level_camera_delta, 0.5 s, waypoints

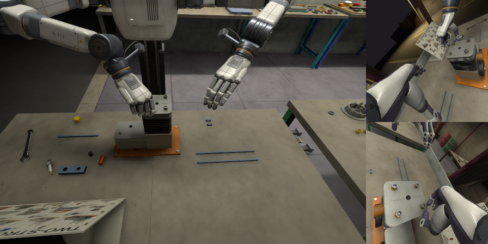R -114 410 430, 0 100 0, 77 0 -64, 8, tips 18 31 106, 18 63 107, 6 43 74, -10 40 66, -21 39 59. L 133 354 460, -11 98 -13, 64 17 75, 96, tips 15 19 119, 21 -112 121, 4 -112 122, -12 -113 118, -28 -111 98. Base. Camera 626, 3 72 69, 100 -5 0

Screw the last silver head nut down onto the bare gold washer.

R506500505500435499499t500500500i500500500m500500500r500500500l501500500 L499500500t500500500r500500500l500500500 B500500500
